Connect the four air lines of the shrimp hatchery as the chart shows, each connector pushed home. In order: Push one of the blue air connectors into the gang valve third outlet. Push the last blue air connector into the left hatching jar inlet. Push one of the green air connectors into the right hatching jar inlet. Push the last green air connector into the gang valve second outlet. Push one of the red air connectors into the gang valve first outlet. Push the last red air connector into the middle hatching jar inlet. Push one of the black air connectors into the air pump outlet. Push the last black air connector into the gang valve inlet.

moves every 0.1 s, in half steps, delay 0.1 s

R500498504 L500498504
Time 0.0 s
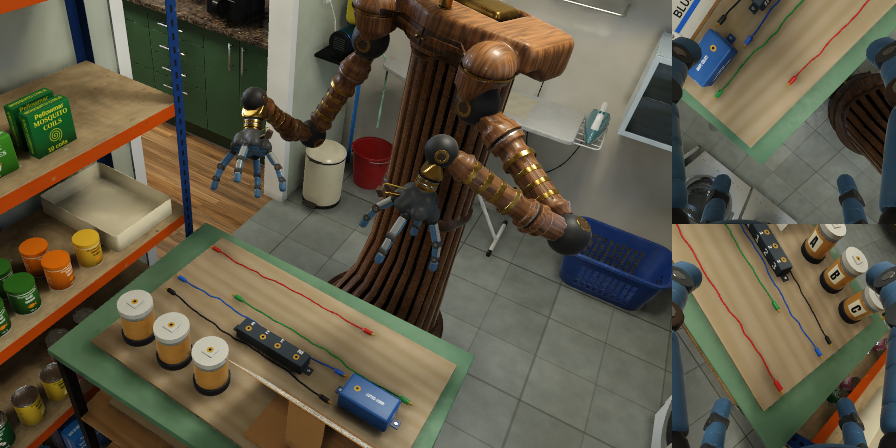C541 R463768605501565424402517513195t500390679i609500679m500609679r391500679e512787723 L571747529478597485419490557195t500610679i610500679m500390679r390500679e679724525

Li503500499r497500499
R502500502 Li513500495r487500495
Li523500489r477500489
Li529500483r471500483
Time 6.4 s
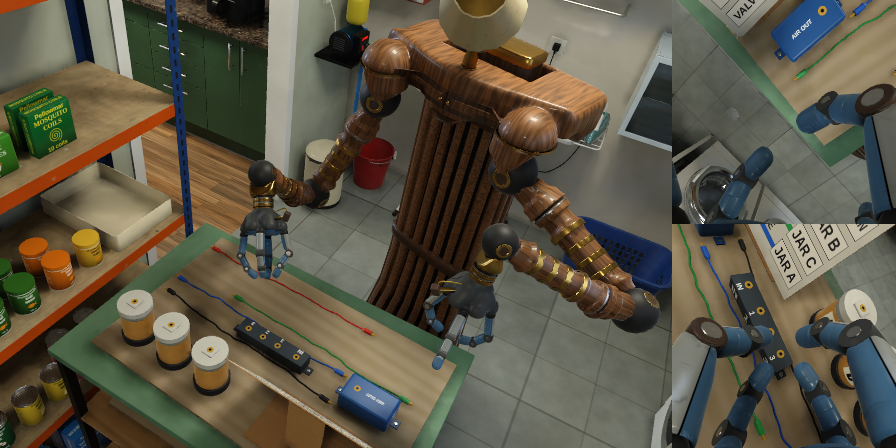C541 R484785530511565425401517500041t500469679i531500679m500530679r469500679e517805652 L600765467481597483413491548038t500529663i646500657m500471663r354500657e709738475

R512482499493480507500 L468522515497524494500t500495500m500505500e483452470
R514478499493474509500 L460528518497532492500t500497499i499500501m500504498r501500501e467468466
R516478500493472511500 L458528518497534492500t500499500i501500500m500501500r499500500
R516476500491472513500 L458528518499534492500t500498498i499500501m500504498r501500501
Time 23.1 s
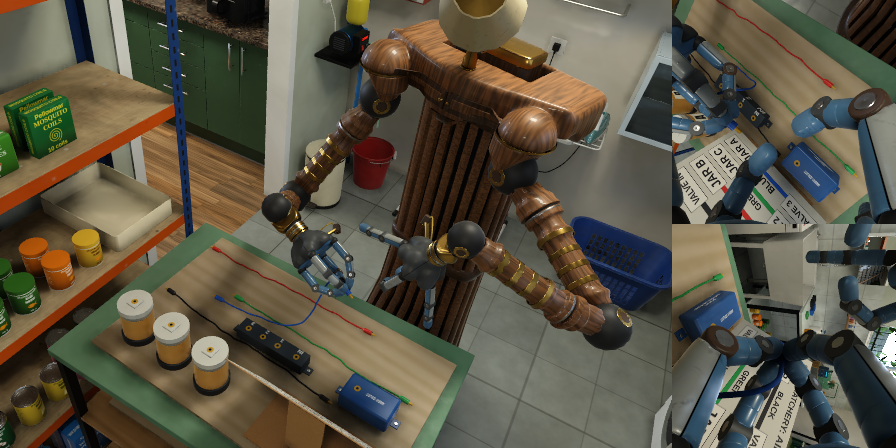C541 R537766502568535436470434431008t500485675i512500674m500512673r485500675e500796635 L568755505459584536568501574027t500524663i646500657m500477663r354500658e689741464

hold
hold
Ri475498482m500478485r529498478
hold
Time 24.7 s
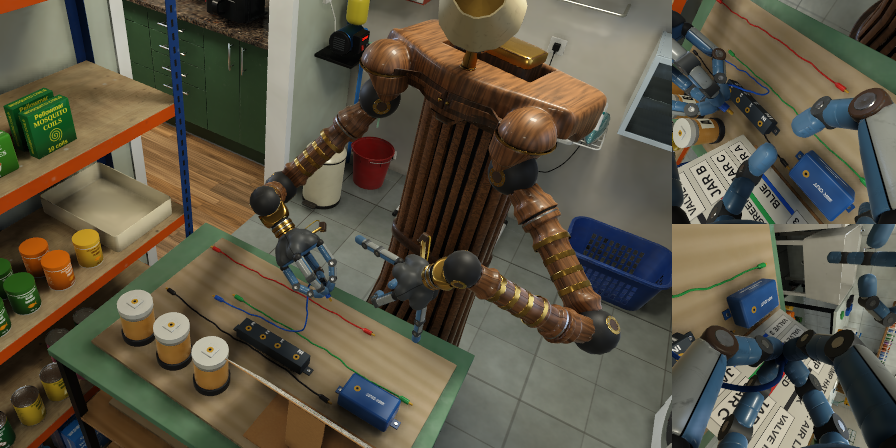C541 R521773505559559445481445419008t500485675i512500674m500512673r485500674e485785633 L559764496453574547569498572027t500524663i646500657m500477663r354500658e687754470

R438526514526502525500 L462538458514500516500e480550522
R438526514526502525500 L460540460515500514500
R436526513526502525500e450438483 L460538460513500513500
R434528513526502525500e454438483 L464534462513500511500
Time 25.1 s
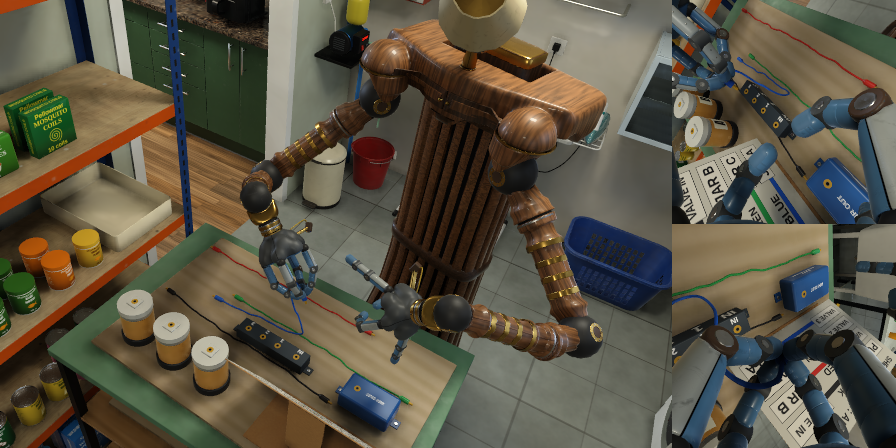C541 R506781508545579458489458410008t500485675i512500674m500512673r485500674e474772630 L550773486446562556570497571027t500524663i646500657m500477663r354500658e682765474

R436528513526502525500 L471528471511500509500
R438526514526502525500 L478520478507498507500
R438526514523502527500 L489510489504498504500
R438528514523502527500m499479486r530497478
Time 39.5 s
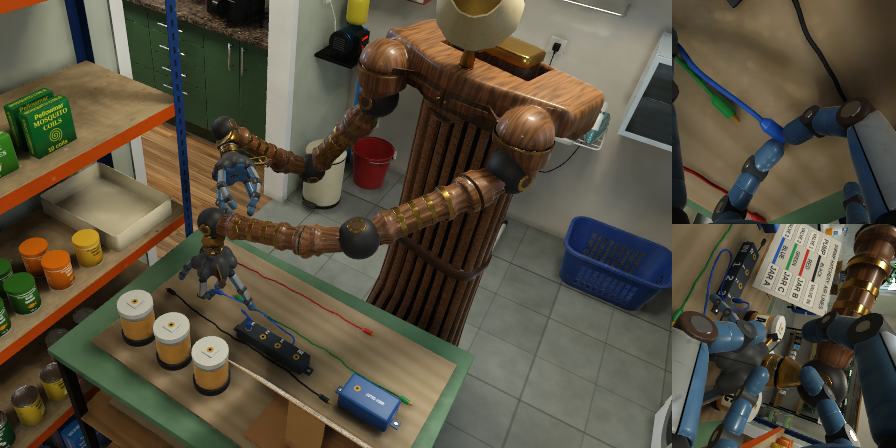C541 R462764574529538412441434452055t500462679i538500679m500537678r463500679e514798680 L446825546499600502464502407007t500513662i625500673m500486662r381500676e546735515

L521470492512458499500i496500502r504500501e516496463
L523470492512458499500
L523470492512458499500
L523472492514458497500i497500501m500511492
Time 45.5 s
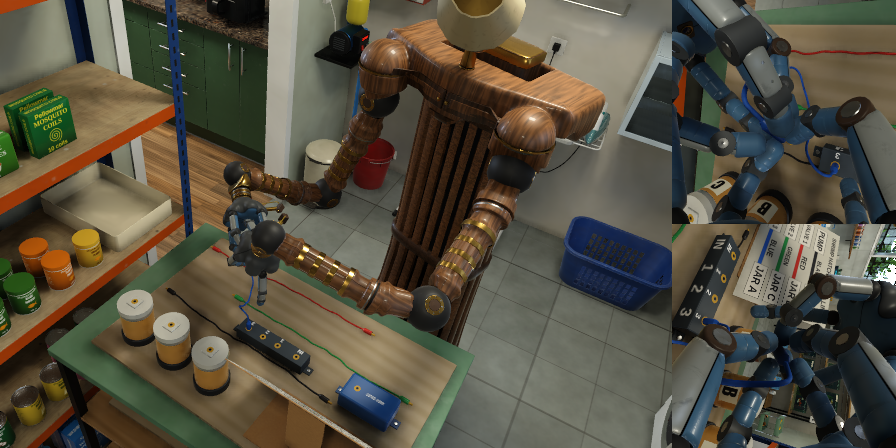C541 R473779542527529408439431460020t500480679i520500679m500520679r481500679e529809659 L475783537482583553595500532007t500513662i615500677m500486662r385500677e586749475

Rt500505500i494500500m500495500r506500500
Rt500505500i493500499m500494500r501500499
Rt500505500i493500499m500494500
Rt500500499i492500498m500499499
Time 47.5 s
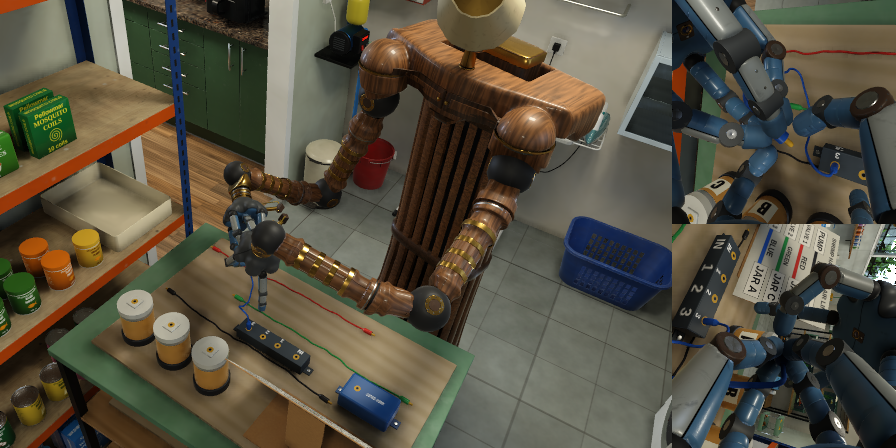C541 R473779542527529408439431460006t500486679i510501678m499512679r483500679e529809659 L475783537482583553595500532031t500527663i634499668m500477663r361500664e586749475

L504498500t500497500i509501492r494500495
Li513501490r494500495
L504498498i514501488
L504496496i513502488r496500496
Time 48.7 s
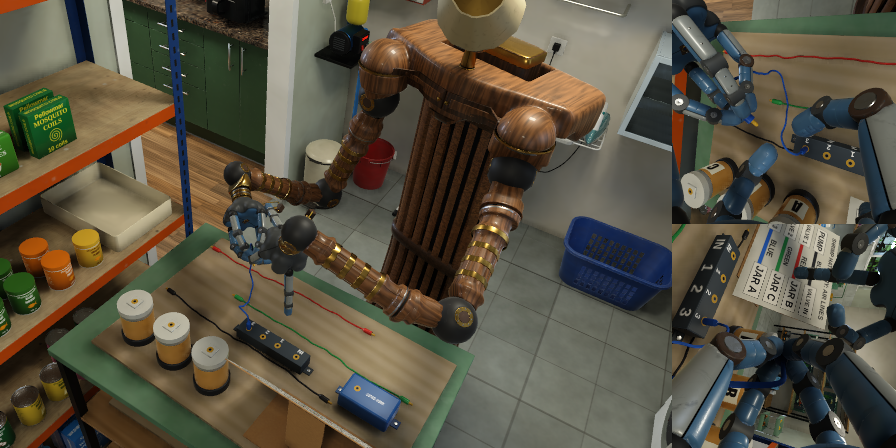C541 R474779542527529408439431460006t500486679i510500678m499512679r483500679e529809659 L497769528481583553595501532028t500524663i646500658m500477663r354500657e604749464

Rt499527482 L560498504
Rt498527481m498464473 Li502500498
Rt498527482 L500500502i503500497
Rt498527482i467497474 Li503500497
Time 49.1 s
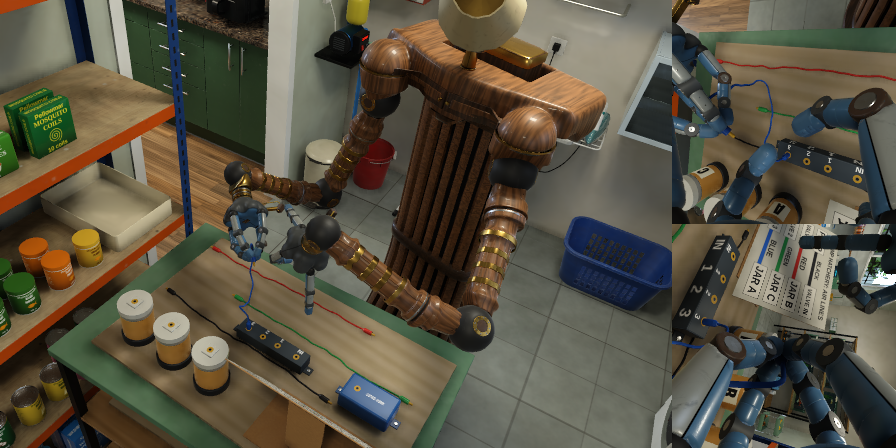C541 R474779542527529408439431460006t500486679i509500678m499512679r483500679e529809660 L505769529482583553595500532028t500524663i642500661m500477663r354500657e610751463

Rt498527482 L504498502i505500496
Rt498527482m499465474 Li503500497
R492494495506500503500t498527482 L505504486500494502500
R476488483514500503500t498527482 L506514464499486506500i505500496
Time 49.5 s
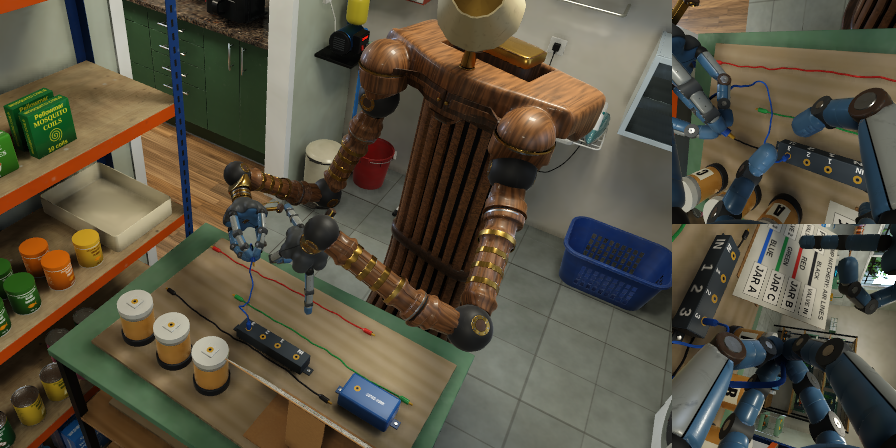C541 R473779541527531409440431459006t500486679i510500678m499512679r483500679e526808661 L505769528481583553594501533028t500524663i641500662m500477663r354500657e611751463

R461484472520502504500t498527481r539499469e383446538 L505520450497482508500i503500497
R453480465523502506500t498527481 L506522444497480508500
R452478461525502509500t498527481m498465474 L508524441497478508500i505500496
R453478451527504509500t498527482r539499470 L509526435499474508500i505500496
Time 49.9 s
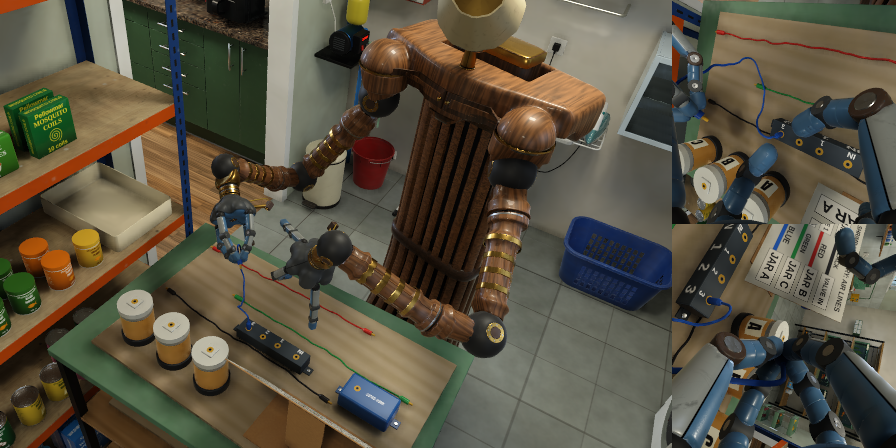C541 R462776534525548416443437447006t500486679i510500678m499512679r483500678e499794666 L505774515468582548588506547028t500524663i641500662m500477663r354500657e622757463

R456476441529506509500t498527482i467497475 L509528429499474510500e562530506
R461478430531504509500t498527482 L512528427499474512500e561532510
R468480424531504509500t498527482 L512528427499472512500i501500499e559536516
R480484420531506509500t498527482i468497475 L510530427499472512500
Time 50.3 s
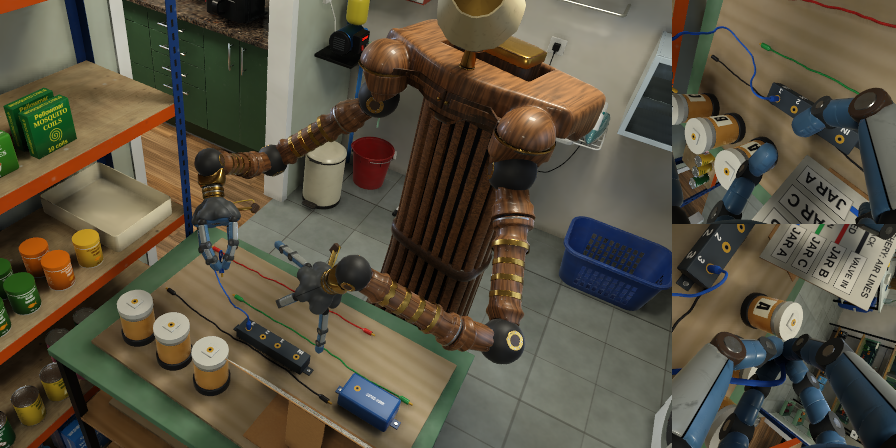C541 R453772519520568429445448435006t500486679i510500679m499512679r483500678e473773655 L507781499453579539575513564028t500524663i645500658m500477663r354500657e636765466

R488486418531506511500t498527481 L508530426499474512500
R499490415531504511500t498527481e438402397 L507530430501474512500
R505492414533504511500t498527481r539499469 L509528435501474512500
R509494414533506511500t498527481 L508522443501478510500
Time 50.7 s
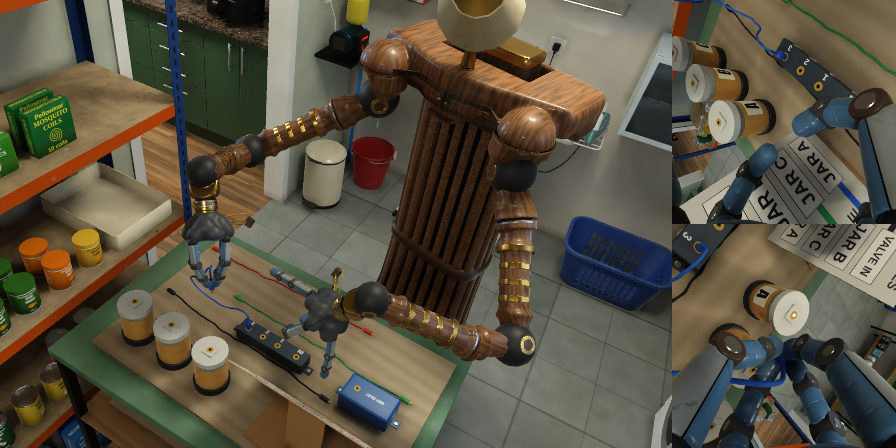C541 R451771501512584448447461425006t500486679i510500678m499512679r483500678e460752632 L508788482439574529560519578028t500524663i646500658m500477663r354500657e647774473

R513496417531506511500t498527481 L507516456501484508500
R515498417531504511500t498527482m498466475 L504508478499492506500
R513502419531504511500t498527482i468497476
R511520431525504509500t498527482e528442386
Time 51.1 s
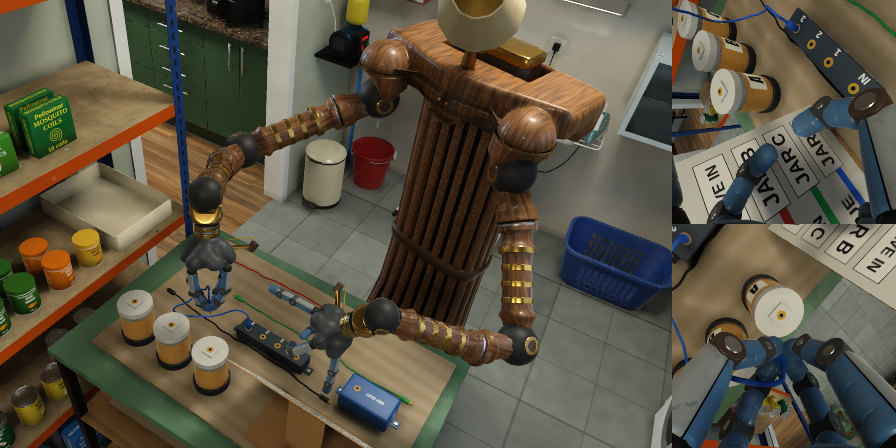C541 R454772482504595470447476419006t500486679i510500678m499512679r483500678e461734603 L508790476434571525553521582028t500524663i646500658m500477663r354500657e650778477

R509538449517502506500t498527481e531470417
R505546474508502505500t498527481r540499469e523498454 L500498504
R503544494t497527481e512514485
R500528504t497527481i469497476
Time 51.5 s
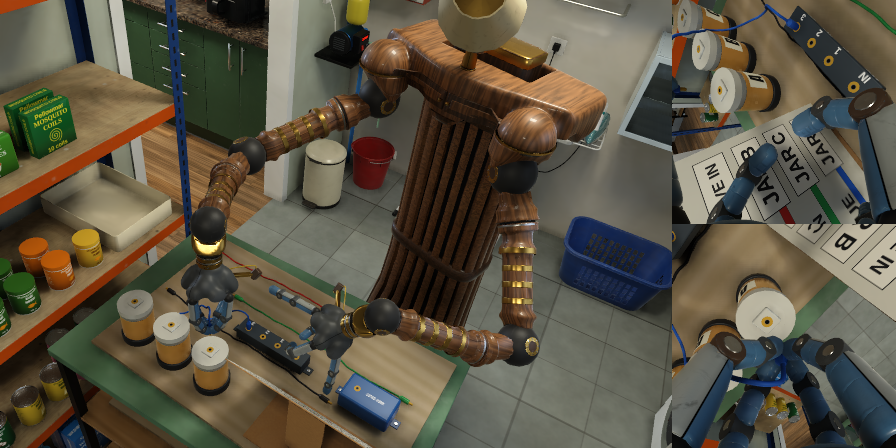C541 R455781474501598478447482417006t500486679i510500679m499512679r483500678e465731593 L508790475434571525553521582028t500524663i646500658m500477663r354500657e650778477

Rt497527481
Rt497527481
Rt497527481
Rt497527481r540499468
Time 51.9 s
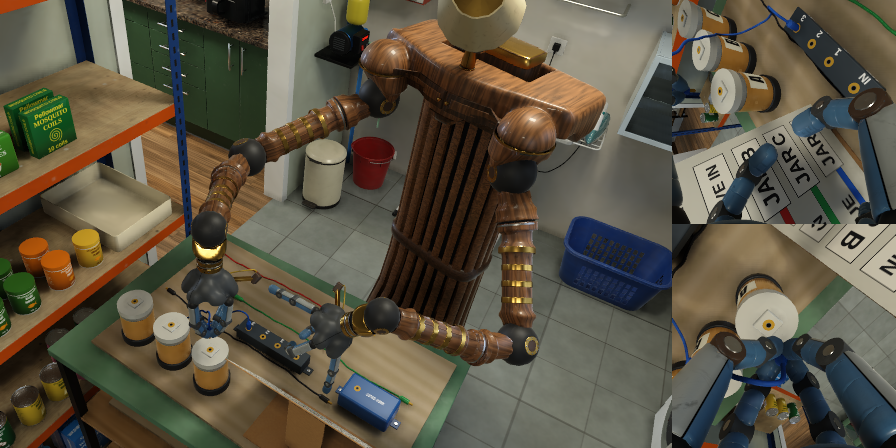C541 R455782474501597477447481418006t500486679i510500679m499512679r483500678e465732593 L508790476434571525553521582028t500524663i646500658m500477663r354500657e650778477

Rt497527481
R499498506t497527481 L499498506
Rt497527481i469497477m498466476 L497498508
Rt497527481
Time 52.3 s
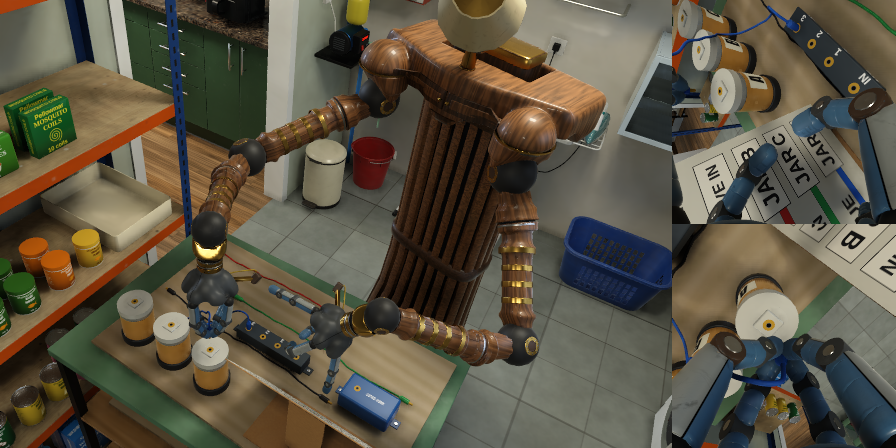C541 R455782475501597477447481418006t500486679i510500679m499512679r483500678e465732593 L508790476434571525553521582028t500524663i646500658m500477663r354500657e650778477

Rt497527481
Rt497527481
Rt497527481
R500506504t497527481i470497477
R500520504t497527481
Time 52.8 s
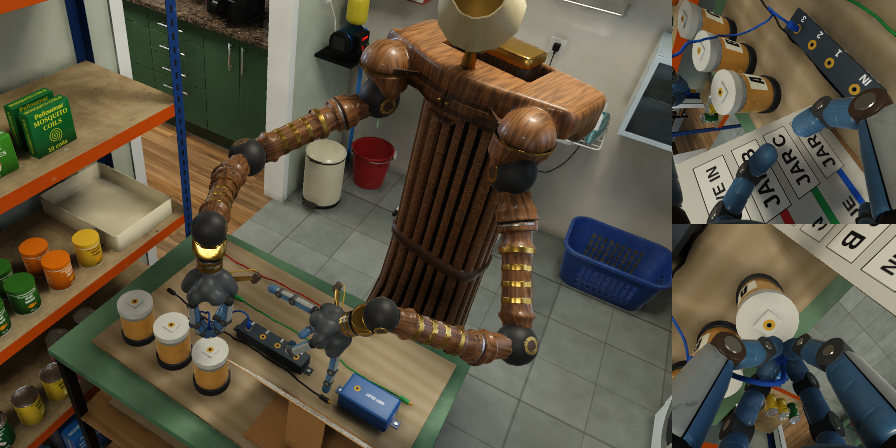C541 R455783475501597477447481418006t500486679i510500679m499512679r483500678e465732593 L508790476434571525553521582028t500524663i646500658m500477663r354500657e650778477

R502532504t497527482
R502536504t497527482m498467476
R500532504500500500500t497527481
R500526502t497527481i470497478r541499467
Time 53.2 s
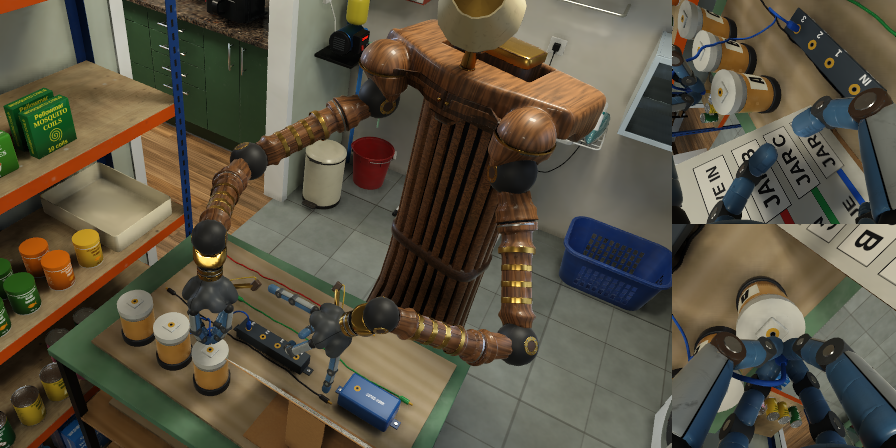C541 R455790475501597477447481418006t500486679i510500679m499512679r483500678e466736594 L508790476434571525553521582028t500524663i646500658m500477663r354500657e650778477

R502520502t497527481
R502514504t497527481
R502510504t497527481
R502508504t497527481
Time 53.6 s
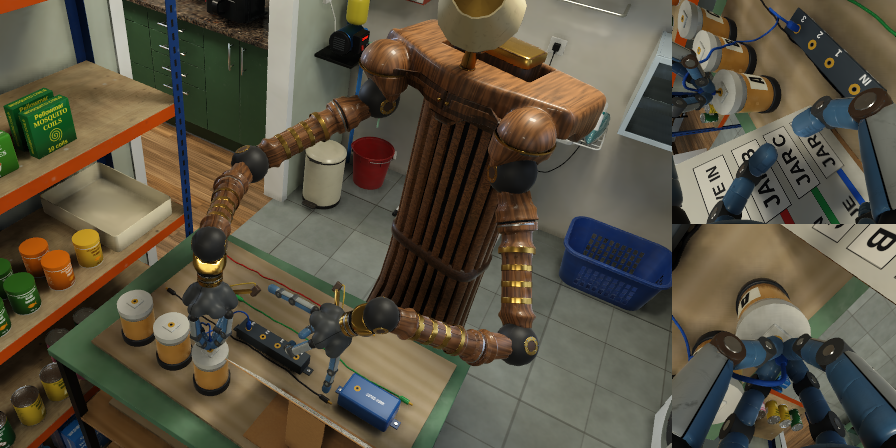C541 R455794475501597478447481418006t500486679i510500679m499512679r483500678e467738594 L508790476434571525553521582028t500524663i646500658m500477663r354500657e650778477

R500506502t497528481
Rt497527481
Rt497527481
Rt497527481i471496478
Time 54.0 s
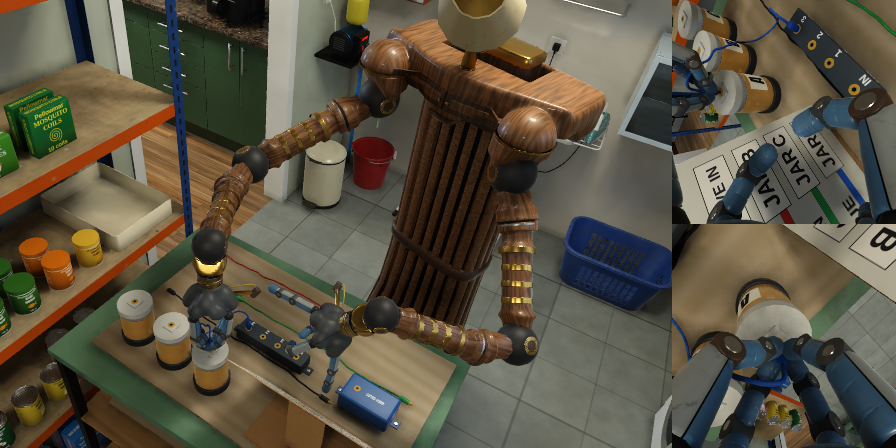C541 R455795475501597477447481418006t500486679i510500679m500512679r483500678e467739594 L508790476434571525553521582028t500524663i646500658m500477663r354500657e650778477

Rt497527481
R502504504t497527482i471496479m497467477
R502506504t497527481
R502510502t497527481
R502516502t497527481
R502520504t497527481
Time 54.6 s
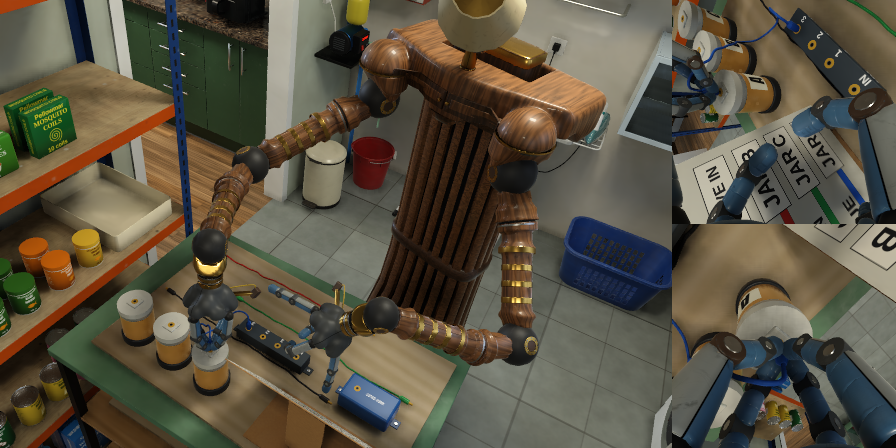C541 R455796475501597477447481418006t500486679i510500679m500512679r483500678e467739594 L508790476434571525553521582028t500524663i646500658m500477663r354500657e650778477

R502526504t496527481
R500530504t496527482
Ri464499471m500462471r536499474e503500492
R502516502
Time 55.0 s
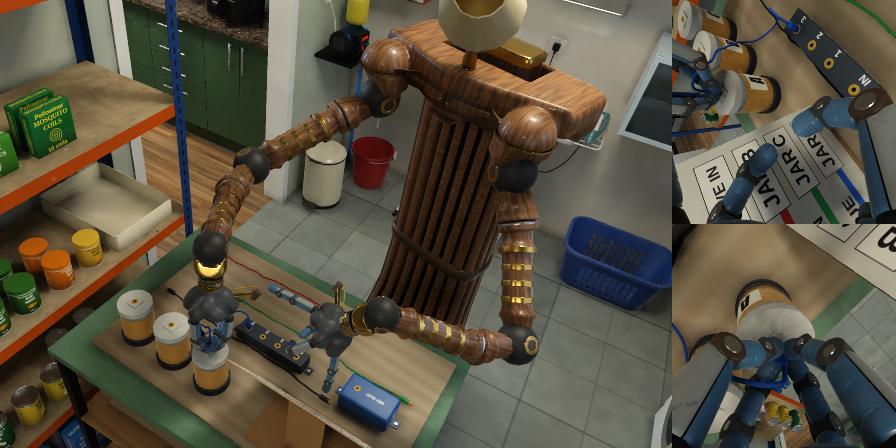C541 R455797475500597477447481418006t500487678i510501678m500513679r483501678e467740594 L508790476434571525553521582028t500524663i646500658m500477663r354500657e650778477

R502508502
R502500502
R502496502
R502492504
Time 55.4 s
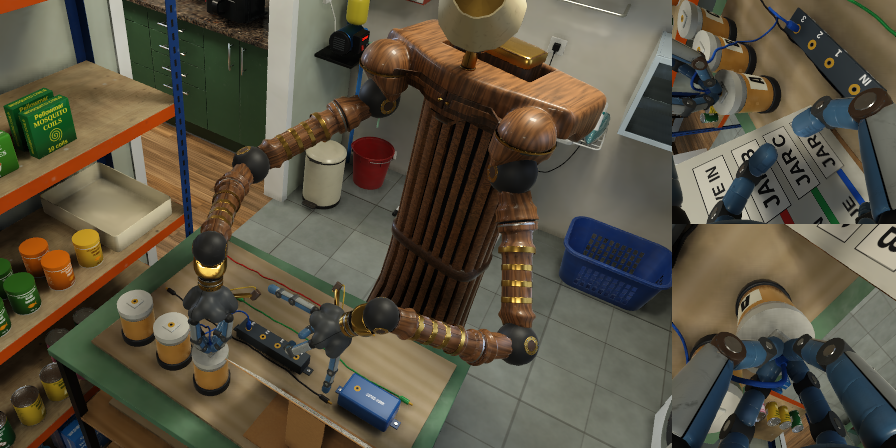C541 R455797475501597478447481417006t500487678i510501678m500512679r483500678e467739594 L508790476434571525553521582028t500524663i646500658m500477663r354500657e650778477

hold
hold
R502496502t500516491i479500486m500478486r522500487
R502498502t500501499i498500499m500498499r502500499
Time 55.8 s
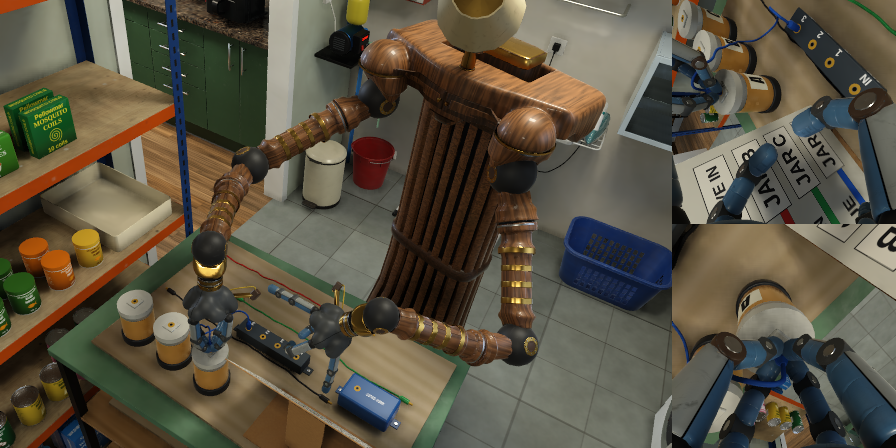C541 R455797475501597478447481418007t500486679i510501678m500512679r483500679e467739594 L508790476434571525553521582028t500524663i646500658m500477663r354500657e650778477

Rt500499500i501500500m500501500r499500500
Rt500499500i501500500m500501500r499500500
Rt500499499i501500499m500501499r499500499
Rt500498499i502500499m500502499r498500499
Rt500492499i512500499m500509499r493500499
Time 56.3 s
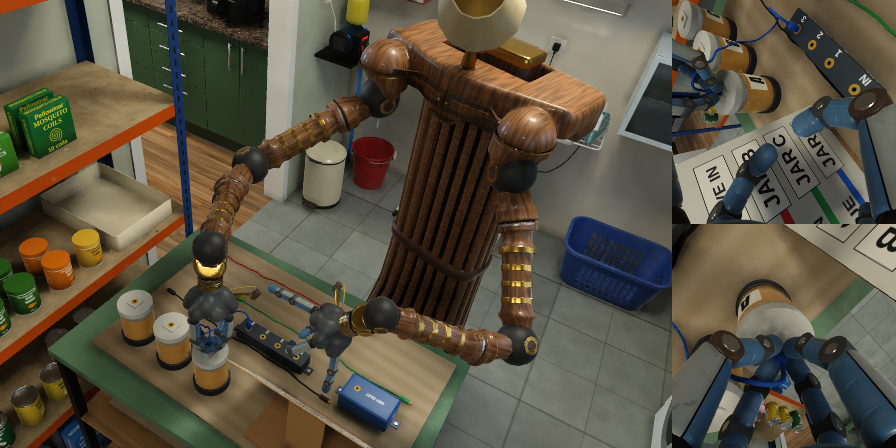C541 R455797475501597477447481418012t500484679i512501679m500515679r480500679e467739594 L508790476434571525553521582028t500524663i646500658m500477663r354500657e650778477

R500496504t500488500i516499500m500513500r487500500
R500478504t500491500i513499501r491500500
R502456504r497500500
R502442502m500502500r502500500
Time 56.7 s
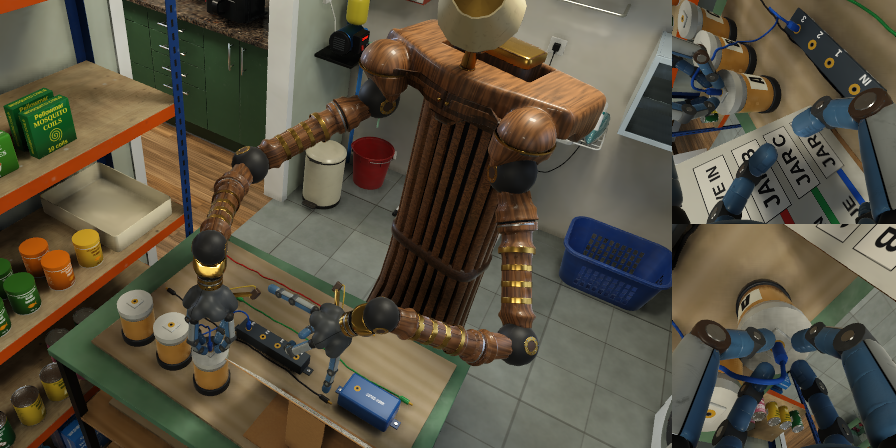C541 R455794475501597477447481418035t500472678i526500678m500527679r469500678e467737594 L508790476434571525553521582028t500524663i646500658m500477663r354500657e650778477

R502436504
R501422506e491456489
R501414514500500498500t500496500i504500500m500504500r497500500e488456499
R505430547490498495500t500491500i510500500m500510500r491500500e475492544
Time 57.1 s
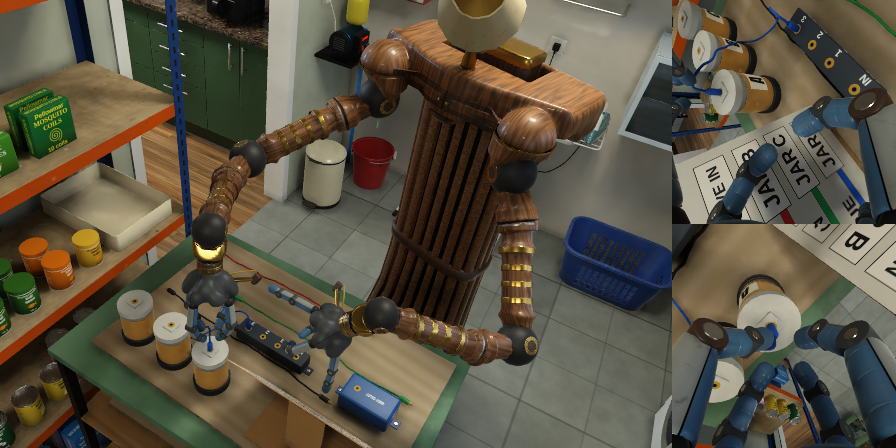C541 R455778475501597477447481418036t500472678i528500679m500528679r472500678e464729594 L508790476434571525553521582028t500524663i646500658m500477663r354500657e650778477

R508454579483496492500t500491500
R508470599477496492500
R507478603475496489500
R509480602475496489500e496564616
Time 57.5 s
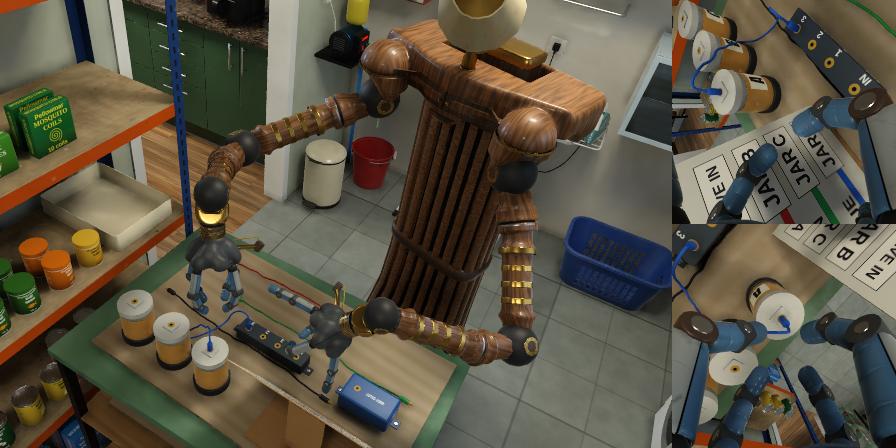C541 R456768492506593464447472420055t500462678i537500679m500537679r463500678e458741619 L508790476434571525553521582028t500524663i646500658m500477663r354500657e650778477

R512482600477496490500
R512482598477494490500
R512482598477494490500
R512482600477496490500e538566598
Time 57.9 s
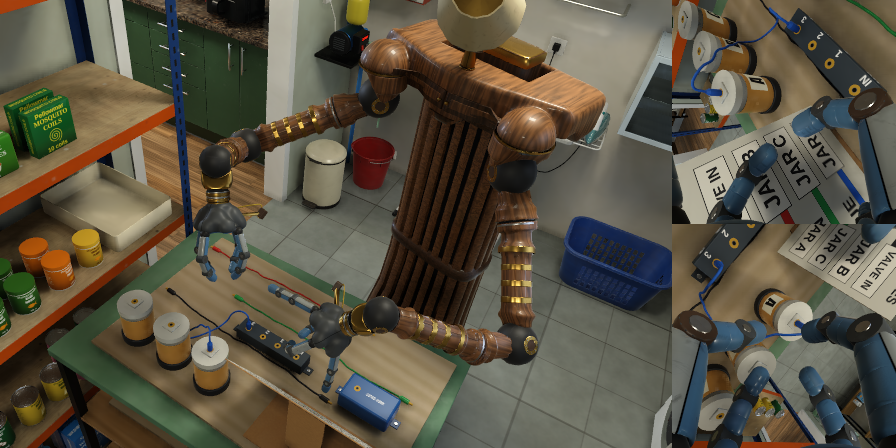C541 R458763513513584447448461424056t500462678i537500679m500538679r463500678e461756644 L508790476434571525553521582028t500524663i646500658m500477663r354500657e650778477

R512482600477496490500e544564595 L499500506500500498500
R512482600477494490500e553564586 L485504531497498492500e474484483
R512482600477494490500e562564577 L468510555494498483500e448472474
R510482600475496489500e569562570 L456512576492498477500e420466474
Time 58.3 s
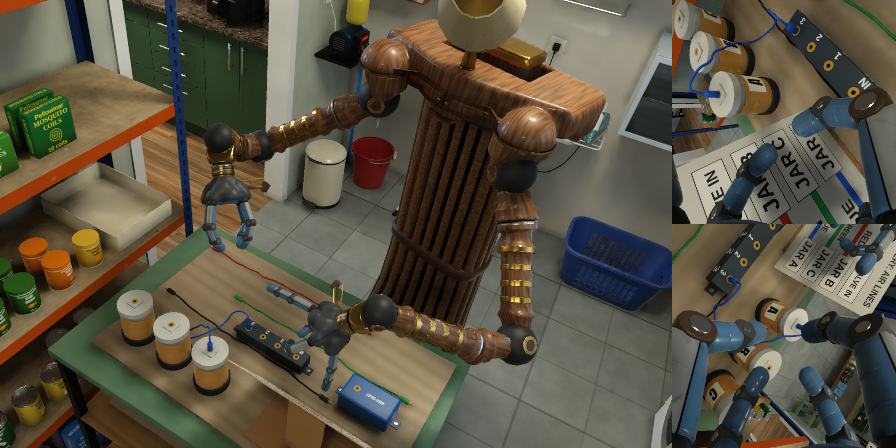C541 R461759535520572433447451431056t500462678i537500679m500538679r463500678e473771665 L505791481437574523553519582028t500524663i646500658m500477663r354500657e644775474

R510482598475496491500 L449514585493498475500e404466478
R512482598477494492500 L448514589491498475500e393462483
R512482598477494492500 L449514587491498475500e386458490
R512482598475496491500 L449516587491498475500e379458501
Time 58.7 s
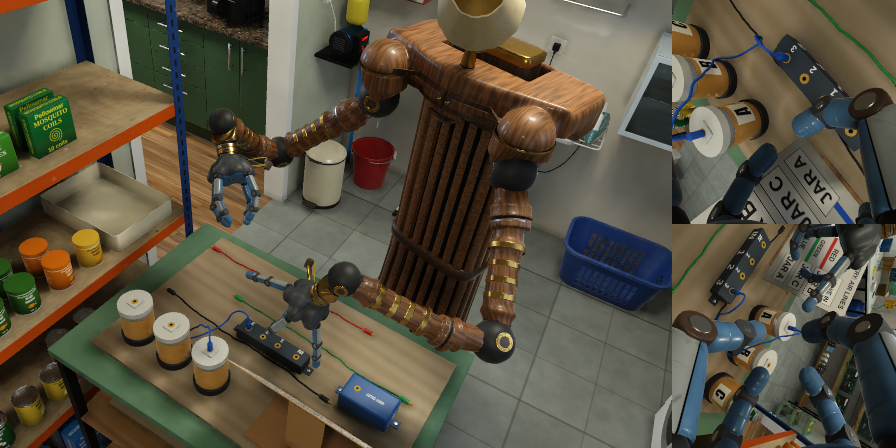C541 R463754556526557422445442440056t500462678i537500679m500538679r463500678e491784678 L494795499453586518555514582028t500524663i646500658m500477663r354500657e621767470

R514482596475496489500 L450516589491498475500e376458515
R514480596477494492500 L451514587491498475500e374458527
R512482594477494492500 L451514587490498477500e375458537
R511484586479496492500 L449514587490498477500e378460550
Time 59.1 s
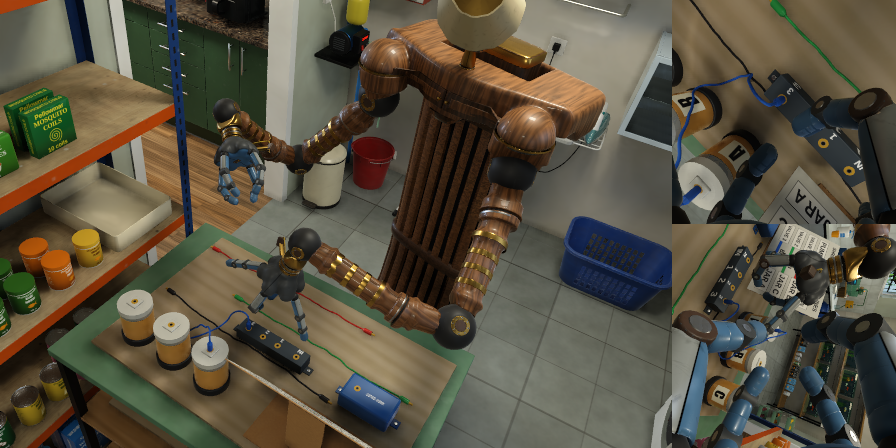C541 R465750578531539413443435450056t500462678i537500679m500538679r463500678e508794683 L482799518471595511556508583028t500524663i646500658m500477663r354500657e593757475

R511486570483496494500 L449514587490498477500e379458562
R508490541488496497500 L451516587490498477500e382458574
L453518586492498477500e391462585
L456530574492498479500e408472589
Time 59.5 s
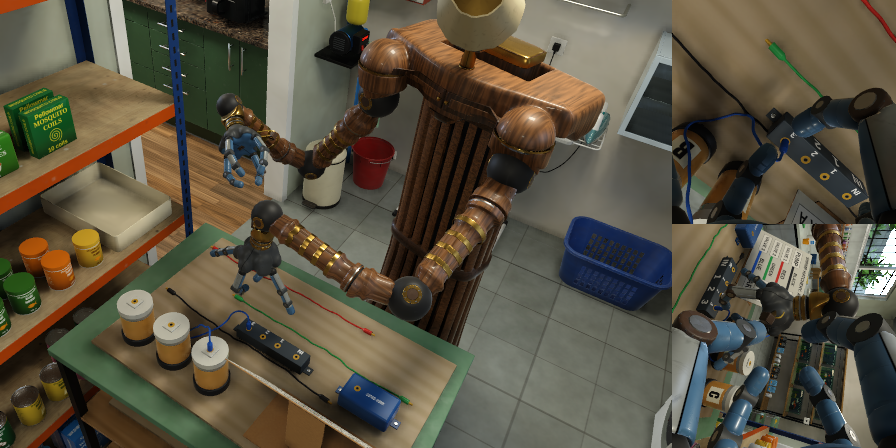C541 R466747590533528410441432457056t500462678i537500679m500538679r463500678e514797684 L471804538490599504555502583028t500524663i646500658m500477663r354500657e567748491

L465542561494500485500e429484581
L482548536497500494500e464502553
L497546514
L504528500
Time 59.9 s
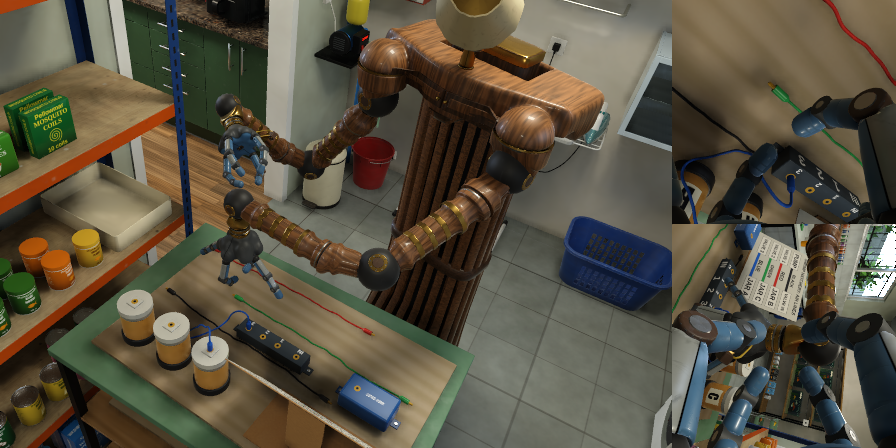C541 R466747590534528410441432457056t500462678i537500679m500538679r463500678e514797684 L464813549501600500555499584028t500524663i646500658m500477663r354500657e557748503

L504508498
hold
hold
hold
